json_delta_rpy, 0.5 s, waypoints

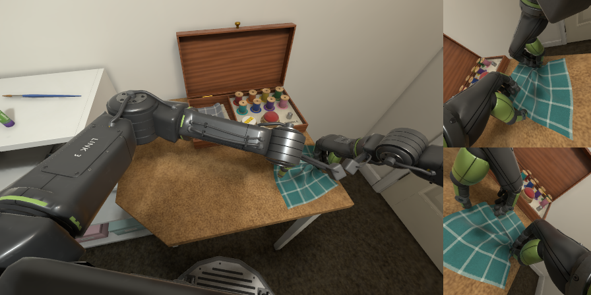R 466 -235 16, 2 1 -100, 82 57 2, 0, tips 18 37 123, 17 52 124, 5 45 124, -13 47 121, -27 49 109. L 425 -127 39, 1 0 -100, -92 40 -1, 46, tips 15 -16 124, 21 -77 125, 4 -77 125, -12 -78 122, -28 -80 110. Base. Head 9 52. Camera 96 9 513, 61 9 -78, 15 -99 0

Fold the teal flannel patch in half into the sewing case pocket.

{"right": {"position": {"x": -0.2, "y": 0.0, "z": -0.2}, "thumb": {"thumb_x": -1.9, "thumb_y": -3.9, "thumb_z": -0.5}, "index": {"index_x": 3.3, "index_y": 9.1, "index_z": 0.6}, "middle": {"middle_x": -1.1, "middle_y": 17.5, "middle_z": 2.5}, "ring": {"ring_x": -1.0, "ring_y": 21.6, "ring_z": 2.6}, "little": {"little_x": -3.1, "little_y": 17.1, "little_z": 3.0}}, "left": {"thumb": {"thumb_x": 0.3, "thumb_y": -0.3, "thumb_z": 0.0}, "index": {"index_x": 0.1, "index_y": 0.6, "index_z": 0.8}, "middle": {"middle_x": 0.0, "middle_y": -0.1, "middle_z": 0.0}, "ring": {"ring_x": 0.2, "ring_y": 0.2, "ring_z": 0.0}, "little": {"little_x": 0.2, "little_y": 0.7, "little_z": -0.1}}}
